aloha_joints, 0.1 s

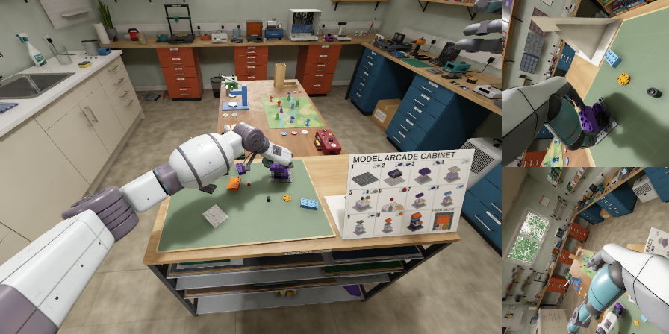R joints 26 60 37 136 -111 83 -54, 519 -418 617, 72 69 -12, 61 -70 -38, 119, tips 21 -14 152, 30 130 154, 6 130 155. L joints 70 17 -68 82 68 -50 -56, 757 -167 85, 48 -9 -87, 18 98 -1, 37, tips 22 -19 153, 22 -96 154, 8 -56 78. Torso joints 546. Camera 141 -7 670, 72 -5 -69, -7 -100 0
[1.223, 0.298, -1.187, 1.434, 1.180, -0.881, -0.972, 0.31, 0.022, -0.019, 0.153, 0.022, -0.096, 0.154, 0.008, -0.056, 0.078, 0.452, 1.054, 0.654, 2.373, -1.932, 1.446, -0.949, 1.00, 0.021, -0.014, 0.152, 0.030, 0.130, 0.154, 0.006, 0.130, 0.155, 0.546]

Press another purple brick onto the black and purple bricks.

[1.211, 0.273, -1.193, 1.417, 1.147, -0.857, -0.954, 0.18, 0.025, -0.054, 0.145, 0.027, -0.062, 0.146, 0.009, -0.056, 0.078, 0.453, 1.055, 0.652, 2.375, -1.932, 1.445, -0.947, 1.00, 0.021, -0.014, 0.152, 0.030, 0.130, 0.154, 0.006, 0.130, 0.155, 0.546]
